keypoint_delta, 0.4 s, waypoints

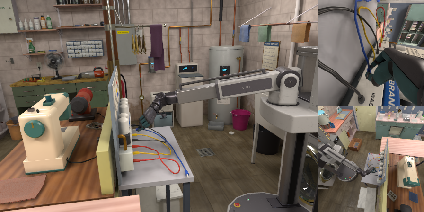R -134 512 1228, -79 60 -11, 13 0 -99, 0, tips 15 36 121, 16 59 122, 7 32 70, -8 28 64, -17 31 56. Base. Camera 591, -1 30 96, 100 4 0

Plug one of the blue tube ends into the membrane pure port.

R496497499503505500503505500t500514494i502486496m500500500r500500499l500500500 B500501500
